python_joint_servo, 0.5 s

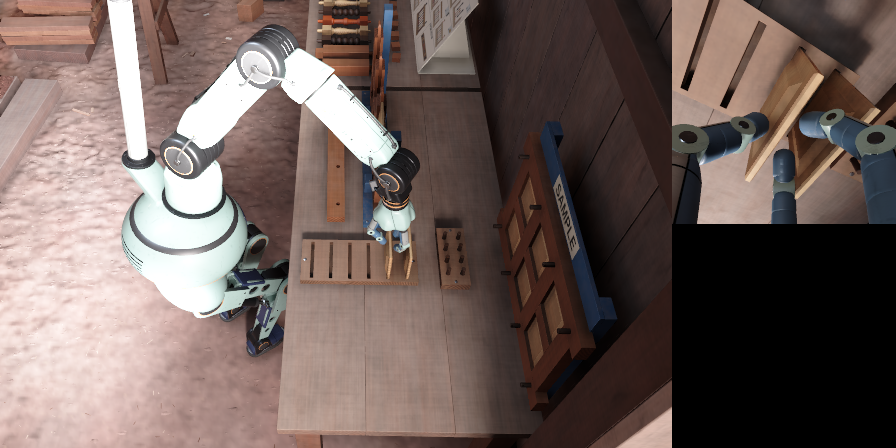R joints 64 24 97 14 53 -32, 217 -460 114, 3 -2 -100, 76 -64 4, 27, tips 0 -21 147, 19 11 147, -18 11 147. Torso joints 164. Base. Camera -404 -997 1289, 37 45 -81, 77 -64 0
arm.servo_j([1.124, 0.420, 1.693, 0.236, 0.924, -0.553])
arm.gripper.move(0.027)
arm.move_thumb(0.000, -0.021, 0.147)
arm.move_index(0.019, 0.011, 0.147)
arm.move_middle(-0.018, 0.011, 0.147)
torso.move(0.164)
base.move(0.000, 0.000, 0.000)

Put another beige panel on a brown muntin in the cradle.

arm.servo_j([1.123, 0.424, 1.699, 0.238, 0.912, -0.555])
arm.gripper.move(0.012)
arm.move_thumb(0.000, -0.010, 0.147)
arm.move_index(0.010, 0.006, 0.147)
arm.move_middle(-0.013, 0.008, 0.147)
